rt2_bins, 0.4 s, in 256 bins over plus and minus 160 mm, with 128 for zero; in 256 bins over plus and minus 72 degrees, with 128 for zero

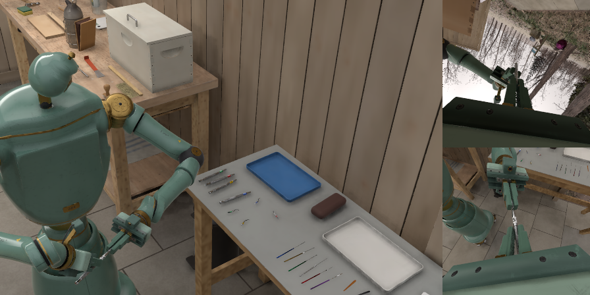R 588 -73 241, -23 64 -74, 85 50 18, 9. L 552 -7 225, 50 -86 9, 85 48 -21, 4. Camera 1563 -346 1291, -67 47 -57, 56 83 2

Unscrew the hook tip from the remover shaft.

0 128 128 128 128 128 128 255 128 128 129 77 194 103 254
